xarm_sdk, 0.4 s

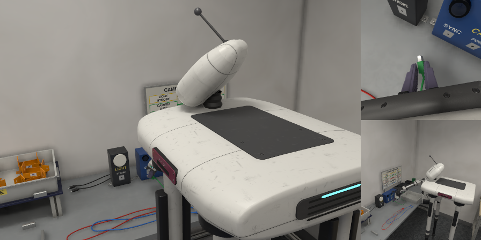R 760 8 92, 47 21 -86, 61 -78 15, 14. Base. Camera -586 420 838, 87 -37 -32, -40 -92 -3
arm.set_servo_cartesian([760.0, 7.8, 92.3, 170.0, -29.6, 43.3])
arm.set_gripper_position(109)
base.move(0.0, 0.0, 0.0)

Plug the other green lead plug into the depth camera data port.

arm.set_servo_cartesian([778.7, -22.8, 91.5, 153.2, -27.1, 42.4])
arm.set_gripper_position(77)
base.move(-0.1, 0.0, 0.0)
